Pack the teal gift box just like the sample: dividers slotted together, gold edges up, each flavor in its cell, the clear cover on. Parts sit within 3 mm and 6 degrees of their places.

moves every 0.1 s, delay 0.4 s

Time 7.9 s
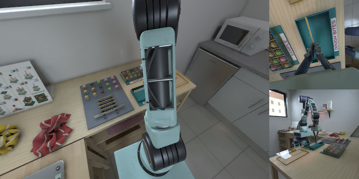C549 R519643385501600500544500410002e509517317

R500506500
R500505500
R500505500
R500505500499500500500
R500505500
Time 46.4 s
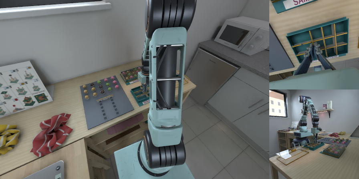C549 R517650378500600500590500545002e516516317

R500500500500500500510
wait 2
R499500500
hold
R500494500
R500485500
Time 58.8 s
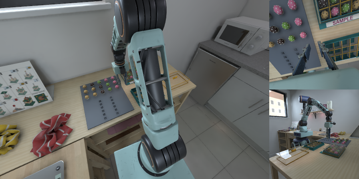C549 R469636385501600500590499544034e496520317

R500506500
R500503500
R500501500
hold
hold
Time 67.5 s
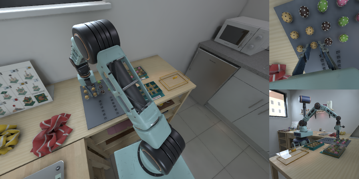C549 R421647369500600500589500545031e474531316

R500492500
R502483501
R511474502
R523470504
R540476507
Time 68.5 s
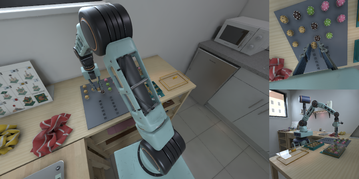C549 R437634372499600501589500545027e486521312

R558500510
R559500510
R558500510
R558500510
R556502509
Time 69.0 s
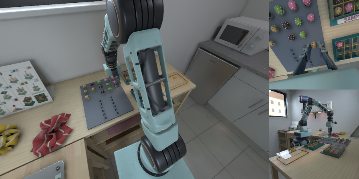C549 R473634379499600500589501545027e500515311

R551504509
R538507507
R525510505
R511510502
R503509500
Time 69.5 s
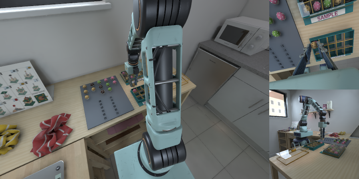C549 R501635383499600500589501545027e511513312

R500506500500500499500
R499503500
hold
hold
hold
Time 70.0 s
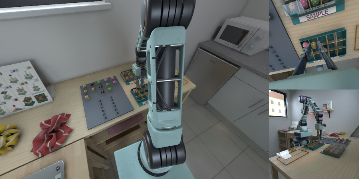C549 R508640385500600500589500545027e513515315

R500507500
R500513500
R500513500
R500509500
hold
R500501500
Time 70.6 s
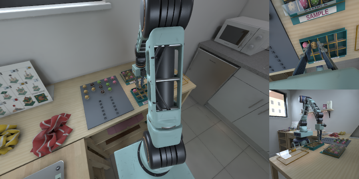C549 R507642385500600500589500545027e513516317

hold
hold
R500500500500500500506
hold
hold
hold
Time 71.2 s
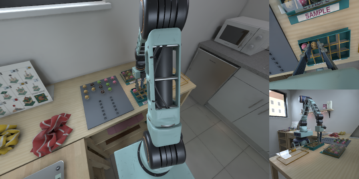C549 R507645385500600500589500545027e513517318

R500494500
R498484500
R486478499
R467479496
R450485494
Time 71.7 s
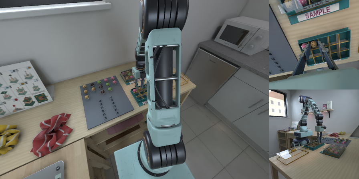C549 R507645384500600500589500545033e513516318

R440492493
R436497493
R435500493500501500500
R436501493
R435501493
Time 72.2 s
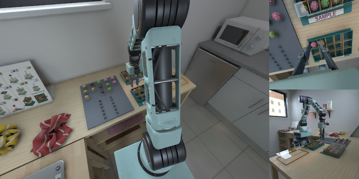C549 R491635383500600500589500545033e506514312

R436501493
R438503493
R449506494
R465510496
R479511498
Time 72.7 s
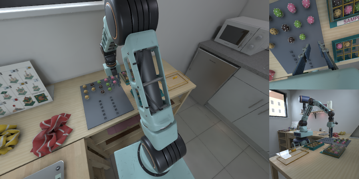C549 R452635378501600500590499544033e491519314

R492510499
R499506500
R501504500
R500502500
hold
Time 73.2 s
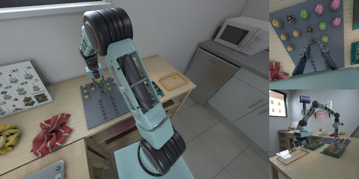C549 R435639376501600500590499544033e482526316

hold
hold
R499507500
R499514500
R499515500
R500511500
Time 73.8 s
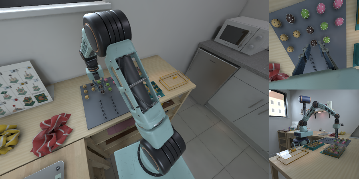C549 R434641376500600500590500544033e482526316

R500506500
hold
hold
hold
R500499500500499500492
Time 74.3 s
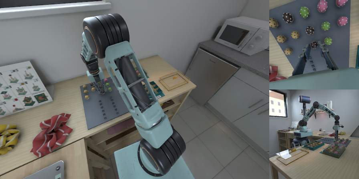C549 R434647376500600500590500544033e480528318

hold
R500500500
hold
hold
hold
hold
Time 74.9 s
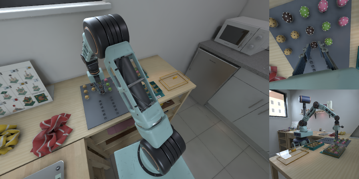C549 R434647376500600500589500545029e480528318

R500490500
R503480501
R515472503
R531470505
R548479508
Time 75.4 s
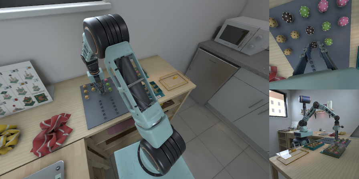C549 R434645376501600500589500545027e481528318

R559491509
R563498510
R564499510
R564500510
R563500510500501500500
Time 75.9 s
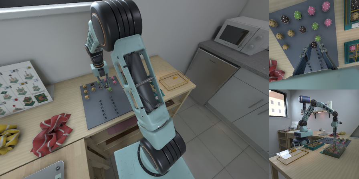C549 R450634379500600500589500545027e493519314

R564500510
R563500510
R561502510
R557504509499500499500
R543508507
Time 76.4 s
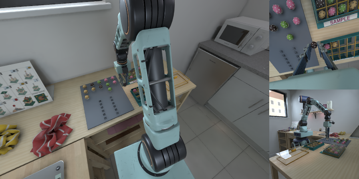C549 R489633385499600501590501544027e507514313

R528511505
R513510502
R504508501
R499505500
R499503500
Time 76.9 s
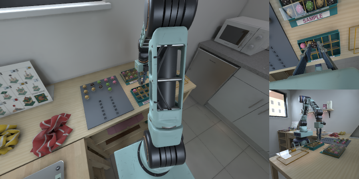C549 R514636389499600499590501544027e516516317

hold
hold
hold
R500507500
R501514500
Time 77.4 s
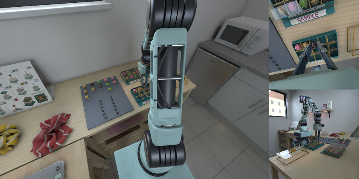C549 R517639389500600500590500544027e517517319

R501515499
R500510499
R500505500
hold
R500500500
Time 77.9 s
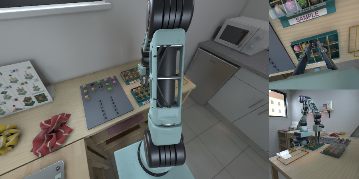C549 R517644389500600500590500544027e517518321

hold
R500499500500500500507
hold
R500500500
hold
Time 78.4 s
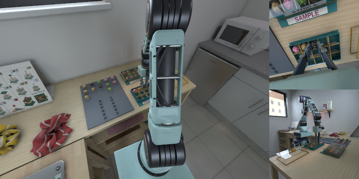C549 R517645389500600500590500544027e517519322

R500499500
R499490500
R495481500
R478477498
R460480496
R447487495
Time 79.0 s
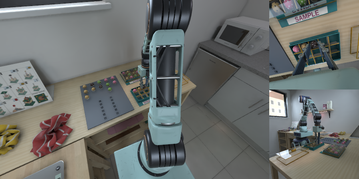C549 R517645389500600500590500544034e517518320

R440495494500500500500
R437499494
R437500494
R438501494
R439501494
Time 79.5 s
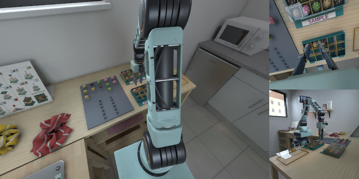C549 R495635387500600500590500544034e509515315

R441502495501500500500
R445504495
R458508496
R474511498
R489510499
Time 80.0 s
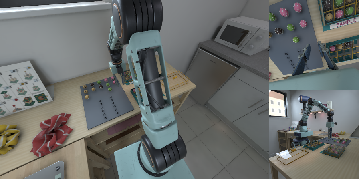C549 R460635384501600500590499544034e494520316

R497508500
R500505500
R500503500
hold
hold
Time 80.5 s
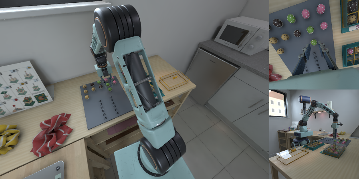C549 R447640382501600500590499544034e487524318

hold
R501505501500499501500
R502510502
R501512501
R500512500
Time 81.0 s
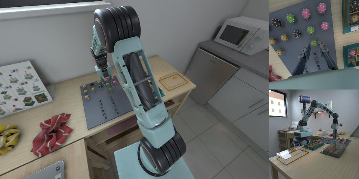C549 R447641382500600500590500544034e487524319

R500509500
R500506500
hold
R500501500
hold
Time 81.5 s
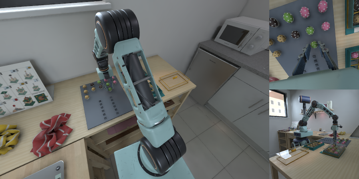C549 R448647383500600500589500545034e487526321

hold
R500500500500500500492
hold
hold
hold
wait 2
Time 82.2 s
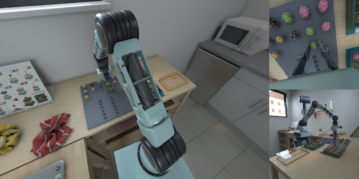C549 R448647383500600500589500545032e487527321

hold
R500491500
R502481500
R514472502
R528470504
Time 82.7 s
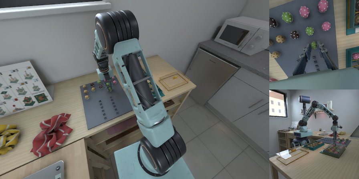C549 R448647383500600500589500545027e487527321

R544478507
R556488508
R562496508
R563499508499501499500
R562500508
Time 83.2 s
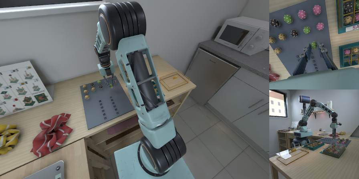C549 R456635384499600501589500545027e495520316

R560500509
R561500509e518499502
R562501508
R558502508
R555504508
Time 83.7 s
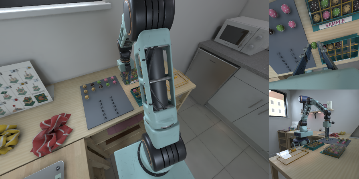C549 R493633389499600500590500544027e508516316

R541508506
R526510504500500499500
R512510502
R503508500
R500505500
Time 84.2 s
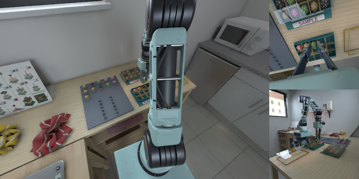C549 R523635393499600500590501544027e518517319

R499503500
hold
hold
hold
R500507500
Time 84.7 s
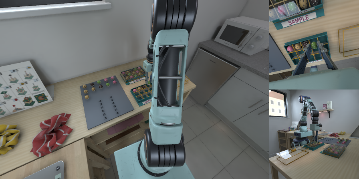C549 R526639394500600500590500544027e519519322

R500514501
R500514501
R500510500
hold
hold
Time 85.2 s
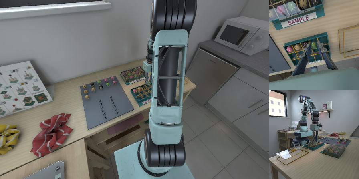C549 R526642394500600500590500544027e519520323

R500500500
hold
R500500500500500500507
hold
hold
hold
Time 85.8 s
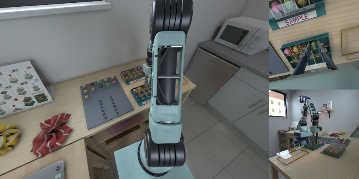C549 R526645394500600500590500544027e519521324

R500499500
R499490500
R495481501
R477478503
R458480506
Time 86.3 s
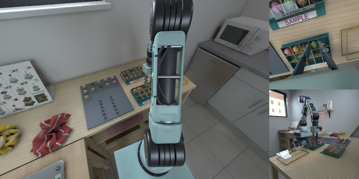C549 R526644394500600500590500544034e519521324

R444488507
R438495508
R436500508
R437501508
R435500508
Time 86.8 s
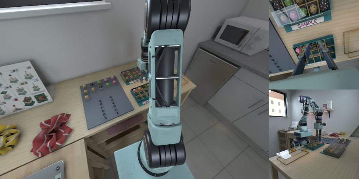C549 R510635396500600500590500544034e513519321

R436500508
R440502508
R444505507
R457509505
R471511504
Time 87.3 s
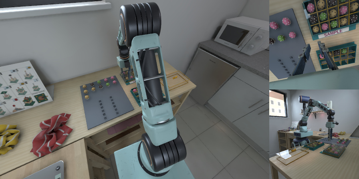C549 R471635401501600499590499544034e498525325

R487510502
R497508501
R501505500
R501503500
hold
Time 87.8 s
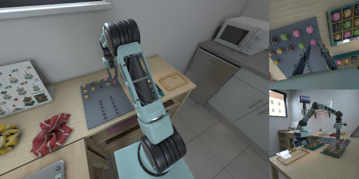C549 R454639402501600499590499544034e488534330

hold
hold
R500508501
R501515501501499500500
R501515500
R500510500
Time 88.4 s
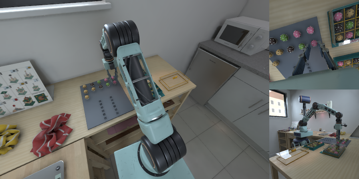C549 R454641403500600500590500544034e488534330

R500505500
R500502500
R500500500
hold
R500500500500500500492
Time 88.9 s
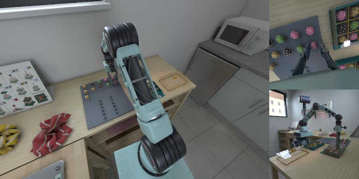C549 R455647403500600500589499545034e487536331

hold
hold
hold
hold
hold
hold
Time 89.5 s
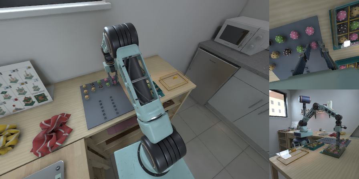C549 R455647403500600501589499545030e487536331

R500490500
R502480500
R514472500
R530471499
R547478498
